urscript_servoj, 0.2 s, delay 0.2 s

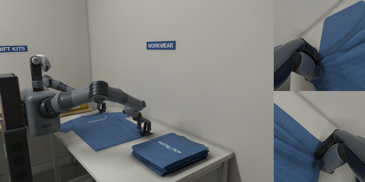R joints 103 80 -121 93 -94 30 -140, 617 -296 818, 1 0 -100, 100 0 1, 8, tips 16 28 124, 24 52 125, 6 53 125, -13 48 121. L joints 73 89 -92 113 56 -40 63, 610 325 817, 0 -1 -100, -100 -1 0, 2, tips 19 -41 121, 25 -59 125, 6 -59 125, -13 -53 121. Torso joints 523. Base. Camera -221 -1450 1405, 55 81 -20, 82 -57 -3
servoj([1.7963, 1.3904, -2.1200, 1.6213, -1.6384, 0.5187, -2.4411]) # right
rq_move(233) # right
set_thumb([0.016, 0.028, 0.124]) # right
set_index([0.024, 0.052, 0.125]) # right
set_middle([0.006, 0.053, 0.125]) # right
set_ring([-0.013, 0.048, 0.121]) # right
servoj([1.2716, 1.5486, -1.5986, 1.9769, 0.9705, -0.6918, 1.0911]) # left
rq_move(250) # left
set_thumb([0.019, -0.041, 0.121]) # left
set_index([0.025, -0.059, 0.125]) # left
set_middle([0.006, -0.059, 0.125]) # left
set_ring([-0.013, -0.053, 0.121]) # left
set_torso([0.523])
set_base([0.000, 0.000, 0.0000])

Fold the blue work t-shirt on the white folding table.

servoj([1.7880, 1.3836, -2.1225, 1.6143, -1.6397, 0.5134, -2.4409]) # right
rq_move(255) # right
set_thumb([0.019, 0.055, 0.116]) # right
set_index([0.023, 0.038, 0.120]) # right
set_middle([0.006, 0.045, 0.122]) # right
set_ring([-0.012, 0.048, 0.121]) # right
servoj([1.2707, 1.5420, -1.6020, 1.9680, 0.9795, -0.6929, 1.0826]) # left
rq_move(255) # left
set_thumb([0.021, -0.062, 0.112]) # left
set_index([0.024, -0.042, 0.118]) # left
set_middle([0.006, -0.049, 0.121]) # left
set_base([0.000, 0.000, -0.0001])
